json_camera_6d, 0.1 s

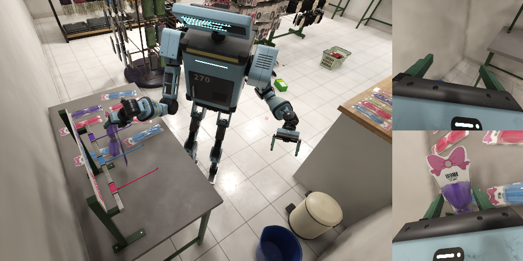R -453 -24 1125, -69 40 60, 64 -6 77, 68. L 462 108 1090, -36 84 -41, -90 -20 38, 110. Base. Camera 996, 5 -67 -74
{"right": {"position": [-0.453, -0.024, 1.125], "rotation": [-0.347, -0.913, 0.212, 0.638, -0.064, 0.768], "gripper": 0.068}, "left": {"position": [0.462, 0.108, 1.090], "rotation": [-0.237, -0.509, -0.828, -0.900, -0.205, 0.384], "gripper": 0.110}, "base": [0.000, 0.000, 0.000]}

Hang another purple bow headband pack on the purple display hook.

{"right": {"position": [-0.434, -0.025, 1.115], "rotation": [-0.423, -0.903, 0.074, 0.524, -0.177, 0.833], "gripper": 0.067}, "left": {"position": [0.462, 0.108, 1.090], "rotation": [-0.237, -0.508, -0.828, -0.900, -0.205, 0.383], "gripper": 0.110}, "base": [0.000, 0.000, 0.000]}
